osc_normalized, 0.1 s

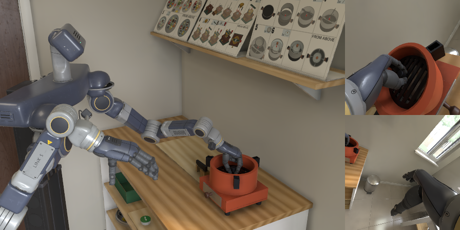R 394 -375 427, 22 10 -97, 95 18 24, 96, tips 15 -12 123, 21 106 124, 4 106 125, -13 107 122, -28 104 102. L 651 207 138, 7 3 -100, -99 -15 -8, 4, tips 14 -36 124, 24 -57 126, 5 -54 125, -10 -43 56, -22 -42 51. Base. Camera 658 -1204 929, -17 92 -36, 98 18 -1

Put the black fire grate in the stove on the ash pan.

[0.000, 0.000, 0.000, 0.000, 0.000, 0.000, -1.00, 0.000, 0.000, 0.000, 0.000, 0.000, 0.000, 0.000, 0.000, 0.000, 0.000, 0.000, 0.000, 0.000, 0.000, 0.000, 0.000, 0.000, 0.000, 0.000, 0.000, 0.000, 0.81, 0.000, 0.011, 0.001, -0.001, -0.009, 0.002, 0.000, -0.010, 0.003, 0.000, 0.000, 0.000, 0.000, 0.000, 0.000, 0.000, 0.000, 0.000]
